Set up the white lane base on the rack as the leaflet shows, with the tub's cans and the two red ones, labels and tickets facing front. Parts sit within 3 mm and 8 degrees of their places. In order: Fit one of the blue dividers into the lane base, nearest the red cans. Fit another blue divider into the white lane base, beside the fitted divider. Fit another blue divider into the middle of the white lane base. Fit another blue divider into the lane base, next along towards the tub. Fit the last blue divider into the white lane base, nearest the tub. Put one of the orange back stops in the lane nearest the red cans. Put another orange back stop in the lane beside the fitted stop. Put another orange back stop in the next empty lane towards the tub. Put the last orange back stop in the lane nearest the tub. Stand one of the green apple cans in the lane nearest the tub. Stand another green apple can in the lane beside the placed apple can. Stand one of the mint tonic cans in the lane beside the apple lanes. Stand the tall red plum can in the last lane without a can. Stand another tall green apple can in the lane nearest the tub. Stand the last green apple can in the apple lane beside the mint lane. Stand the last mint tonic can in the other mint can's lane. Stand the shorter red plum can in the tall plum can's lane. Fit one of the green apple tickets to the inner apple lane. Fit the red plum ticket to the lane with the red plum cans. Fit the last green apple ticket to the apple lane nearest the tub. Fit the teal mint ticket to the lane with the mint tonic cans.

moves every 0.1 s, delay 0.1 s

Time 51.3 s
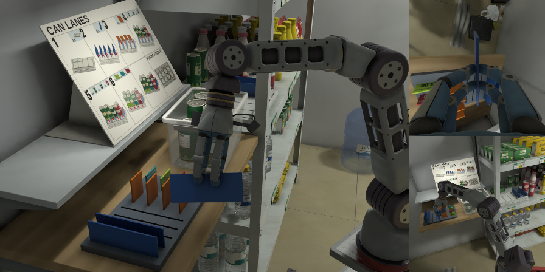C526 R505617448484590459481456412000t518493646i518507646m482507646r482493647e608573499

R543497550496499497500
R540499554497500497500
R537500556497501497500
R536500557497502497500
R534500557498502498500
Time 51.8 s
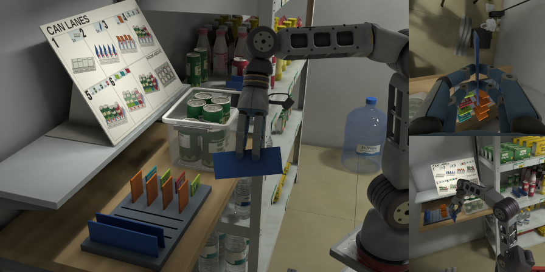C526 R526616473487587452479450416000t518493646i518507646m482507646r482493647e630570506

R534501558499502498500
R533502558499502498500
R533502558498502498500
R533502558498503498500
R533502559499503499500
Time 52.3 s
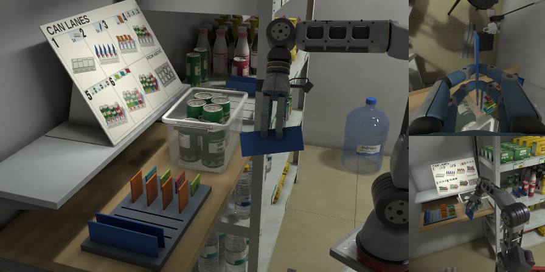C526 R544617501487585448475447419000t518493646i518507646m482507646r482493647e641570503

R533502559499503499500
R533503559499503499500
R532503560499503499500
R531502560499503500500
R529502561499503500500
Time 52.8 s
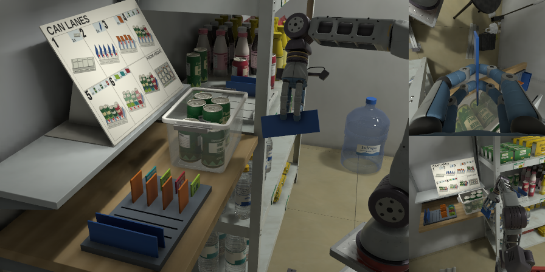C526 R560618527485583447470445422000t518493646i518507646m482507646r482493647e641570500

R528503562498503500500
R524504564498503501500
R520504566497503502500
R510505567497503503500
R499506567496502504500
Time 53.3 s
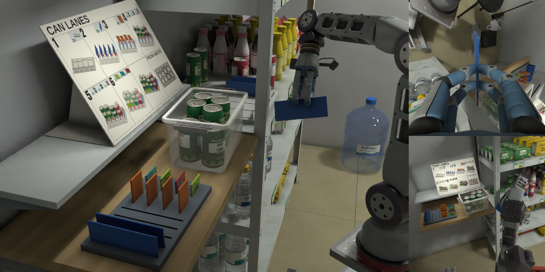C526 R573619557479580444467440427000t518493646i518507646m482507646r482493647e632570510

R484507565497502504500
R473507561498502505500
R462505555500502505500
R456502550501503505500
R450501545503503505500
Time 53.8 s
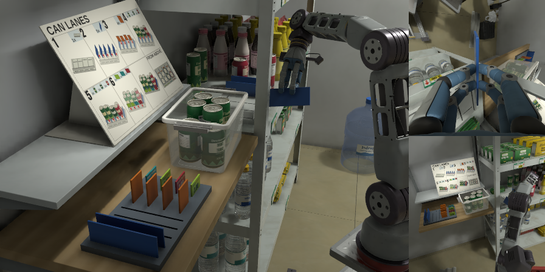C526 R565622587471575441470434431000t518493646i518507646m482507646r482493647e620576538

R448500543505503505500
R446501541507503505500
R447502541510503504500
R454506543517502503500
R464510544523502501500
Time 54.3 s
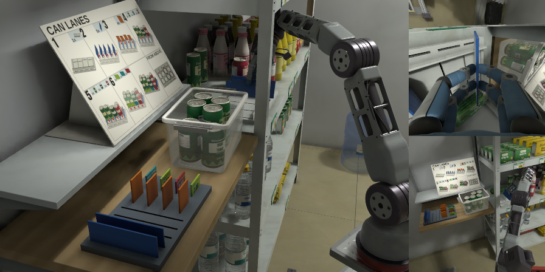C526 R540622609463578450472439426000t518493646i518507646m482507646r482493647e606588558

R481513536524502500500
R496514525521502499500
R503509512513501499500
R501504505506501499500
hold
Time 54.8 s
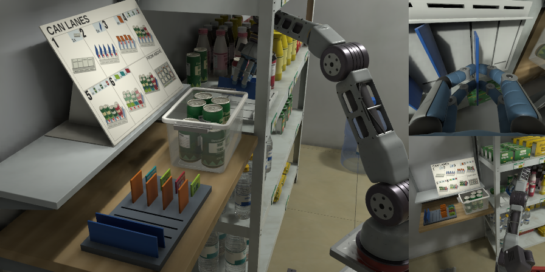C526 R532628626463590479470467411000t518493646i518507646m482507646r482493647e602590559

hold
hold
R500501499502500499500
R501502499503501499500
R501503499503501499500
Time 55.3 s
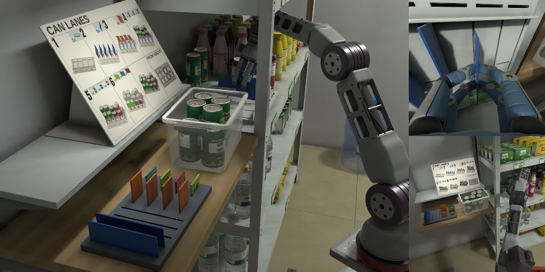C526 R532628625464591482469470410000t518493646i518507646m482507646r482493647e602589558

R500504500
R499505500
R500505500
R501506500
R501506499t500517491i500479489m500477488
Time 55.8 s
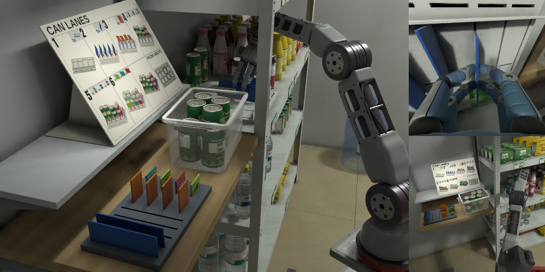C526 R532631626464592483468471410000t518493646i518507646m482507646r482493647e602588557

R502504497501500500500
R504502495502500499500
R505501493506500498500
R504501493510500497500
R503501491512500496500
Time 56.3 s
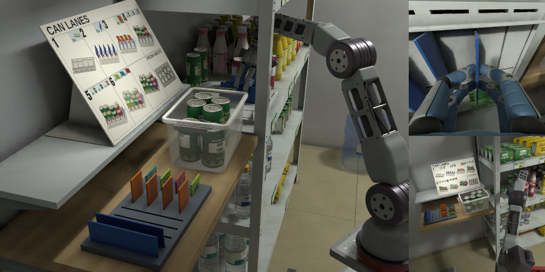C526 R534632624466593488468477408000t518493646i518507646m482507646r482493647e604586553

R503503492511500495500
R500506494505500495500
R498508498499499496500
R498507500494498497500
R498505500491497499500
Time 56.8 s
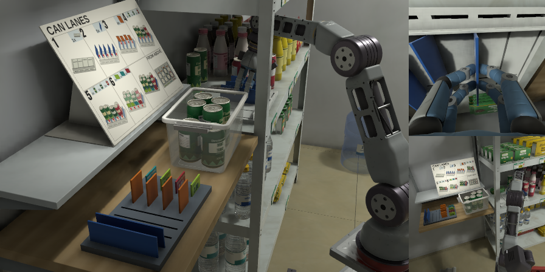C526 R533634621473596495468487406000t518493646i518507646m482507646r482493646e604583548

R498505500490496500500
R499504501491496500500
R499503500494498500500
hold
hold
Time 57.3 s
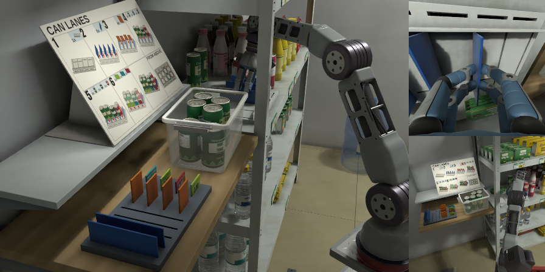C526 R533635621473595484472476407000t518494646i518508646m482508647r482493646e601587554

hold
Rt500508496i500488495m500487495r500513494
Rt500499500i500499500m500499500r500501500
Ri500501500m500501500r500499500
hold
R500502500t500500499i500500499m500500499r500500499
Rt500499500i500501500m500500499r500499500
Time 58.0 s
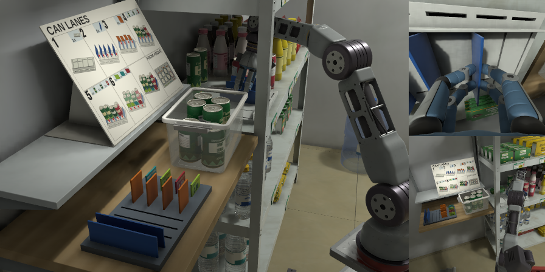C526 R533635621473595483472476407002t518492646i518510647m482510647r482492647e601587554

Rt500495500i500504499m500504499r500495500
Rt500493500i500506499m500506499r500493500
Ri500504500m500505500
Rt500497500r500497500
R500495500i500500501m500500501
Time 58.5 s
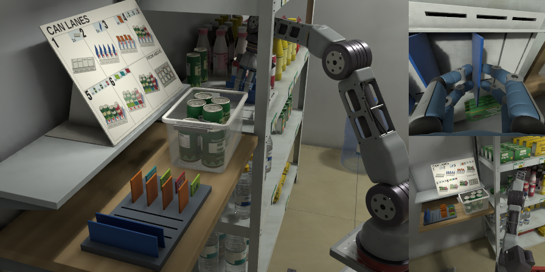C526 R533636621473595483472476407014t518485646i518515646m482515646r482485646e601587554

R502487499
R507482499497499500500
R513482500492499502500
R524485500485498505500
R540485496477497508500
